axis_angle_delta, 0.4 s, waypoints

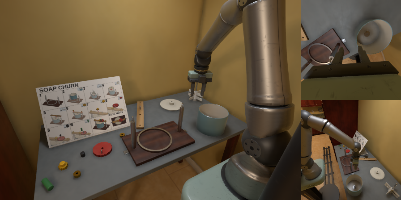R 463 -146 1022, -1 0 -100, -43 -90 1, 43. Camera -114 441 1401, 78 -41 -47, -46 -89 1

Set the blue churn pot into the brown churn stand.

position: -1.2 -2.4 -7.6; rotation: 0.01 -0.05 -1.00 4.6
